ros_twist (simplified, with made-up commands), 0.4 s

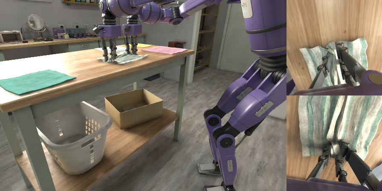R 613 -197 872, 1 0 -100, 88 -48 1, 20. L 705 -27 872, 0 0 -100, 88 -48 0, 20. Camera 471 881 1063, 6 -91 -41, -100 -7 1

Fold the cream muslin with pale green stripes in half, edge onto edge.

right_twist: {linear: {x: -0.007, y: 0.004, z: -0.001}, angular: {x: 0.00, y: 0.01, z: 0.00}}
right_gripper: {position: 0.014}
left_twist: {linear: {x: -0.005, y: 0.002, z: -0.001}, angular: {x: 0.01, y: 0.00, z: 0.00}}
left_gripper: {position: 0.013}
